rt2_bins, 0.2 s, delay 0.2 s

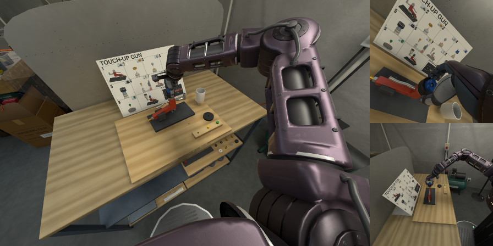R 597 -109 1032, -1 -1 -100, 100 4 -1, 44, tips 12 11 105, 20 68 105, 6 67 105, -8 34 55, -18 33 49. Base. Camera 124 -26 1380, 61 -20 -77, -31 -95 0

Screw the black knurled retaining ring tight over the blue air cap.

0 128 128 128 128 129 189 135 128 132 128 128 124 128 128 124 128 128 128 128 128 128 128 128 128 128
